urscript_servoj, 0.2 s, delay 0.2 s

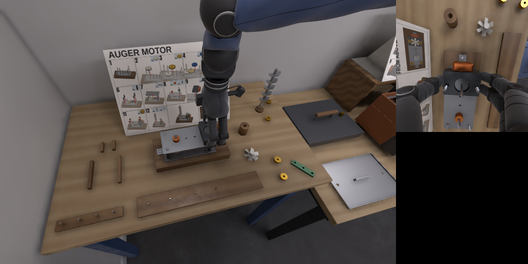R joints 106 28 -119 91 -69 13 -17, 840 -175 114, 0 -1 -100, -98 20 0, 74, tips 0 -49 176, 15 48 178, -15 48 178. Torso joints 749. Base. Camera 530 34 588, 53 -28 -80, -42 -91 4
servoj([1.8526, 0.4893, -2.0839, 1.5914, -1.2033, 0.2323, -0.2930])
rq_move(132)
set_thumb([0.000, -0.049, 0.176])
set_index([0.015, 0.048, 0.178])
set_middle([-0.015, 0.048, 0.178])
set_torso([0.749])
set_base([0.000, 0.000, 0.0000])

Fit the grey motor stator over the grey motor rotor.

servoj([1.8521, 0.4878, -2.0833, 1.5904, -1.2050, 0.2318, -0.2924])
rq_move(126)
set_thumb([0.000, -0.051, 0.176])
set_index([0.015, 0.050, 0.178])
set_middle([-0.015, 0.050, 0.178])
set_base([0.000, 0.000, -0.0002])
